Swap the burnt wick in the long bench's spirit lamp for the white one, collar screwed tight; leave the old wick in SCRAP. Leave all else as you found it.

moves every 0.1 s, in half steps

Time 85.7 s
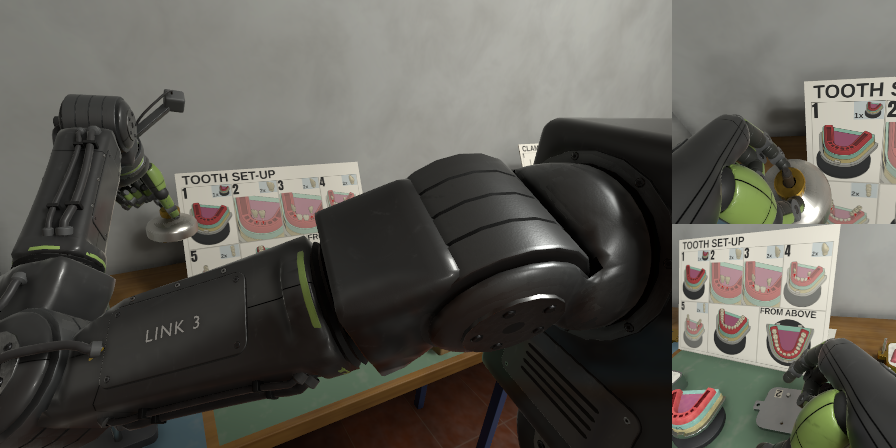C524 R544587395434571475456491589044t515506625i515587626m506544575r490540566l478539559e658583371 L432560395532589532570500429014t515473624i516432625m506455563r490457556l478458550e452556298

L579480471498538499500
L579486474501538498500
L580492477501538498500
L585496477499538497500
L588500479499536497500
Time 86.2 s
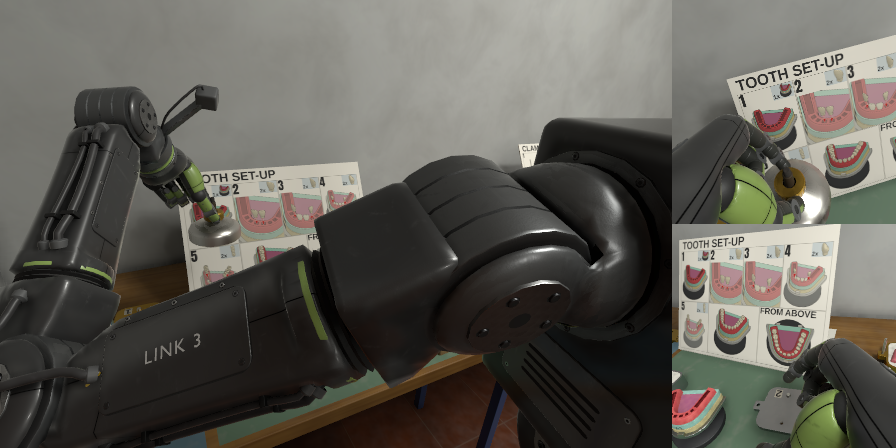C524 R544587395434571475456491589044t515506625i515587626m506544575r490540566l478539559e658583372 L454558388541589519542500409014t515473624i516432625m506455563r490457556l478458550e453558294

L594504480501536498500
L597508479500536500500
L601510480500534500500
L600512481499532497500
L602516482499532497500
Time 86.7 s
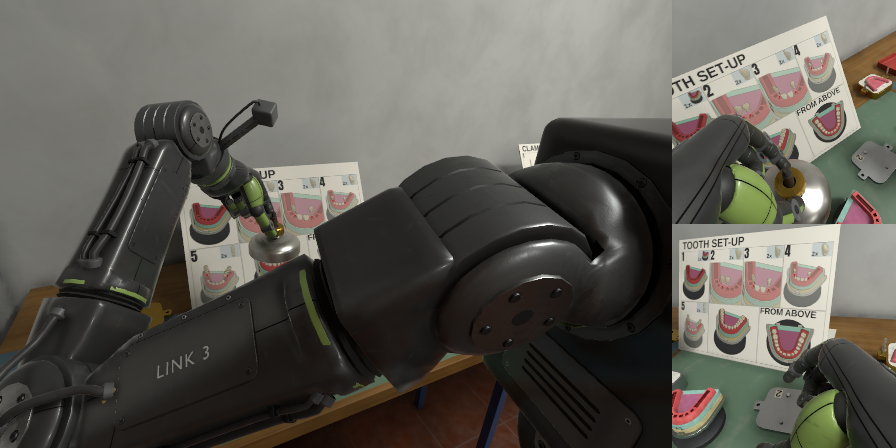C524 R544587395434571475456491589044t515506625i515587626m506544575r490540566l478539559e658583372 L481561382545589505511500401014t515473624i516432625m506455563r490457556l478458550e455563294

L601520484500530500500
L598522485500530500500
L600526486501530498500t504480494
L599530488501530498500
L596534488500532500500
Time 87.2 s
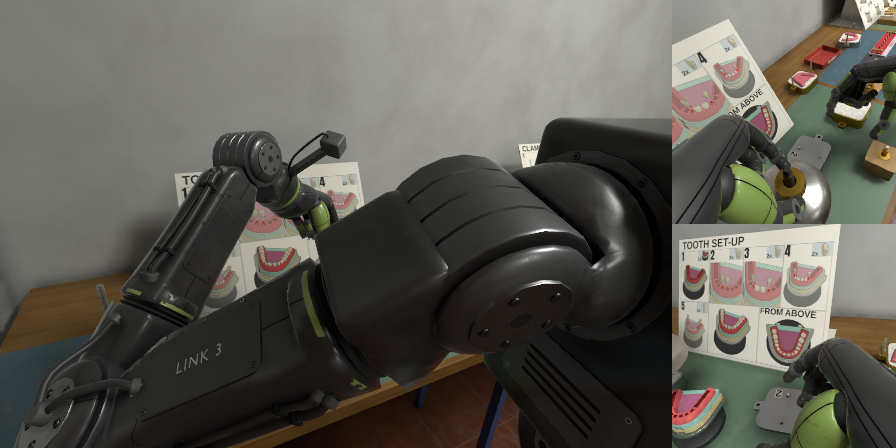C524 R544587395434571475456491589044t515506625i515587626m506544575r490540566l478539559e658583372 L508570378544589492482500402015t516473624i516432625m506455563r490457556l478458550e458569299

L591542490500534500500e527536534
L587550492501536498500
L579560495501536498500
L567572495500534500500
L551582495500532500500
